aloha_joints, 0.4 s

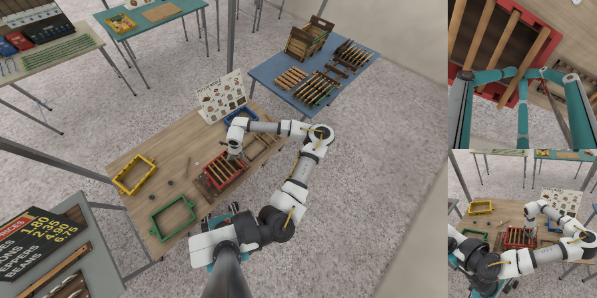R joints 112 51 -113 115 -87 81 -55, 448 -190 139, 3 -7 -100, 44 -90 7, 9, tips 0 -16 200, 7 5 199, -6 5 199. Torso joints 309. Base. Camera 97 -24 1053, 42 -11 -90, -26 -97 0
[1.955, 0.897, -1.969, 2.002, -1.515, 1.407, -0.961, 0.05, 0.000, -0.016, 0.200, 0.007, 0.005, 0.199, -0.006, 0.005, 0.199, 0.309, 0.000, 0.000, 0.000]

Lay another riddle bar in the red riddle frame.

[1.945, 0.901, -1.970, 2.008, -1.528, 1.392, -0.955, 0.00, 0.000, -0.012, 0.199, 0.005, 0.003, 0.198, -0.004, 0.002, 0.198, 0.309, 0.000, 0.000, 0.000]
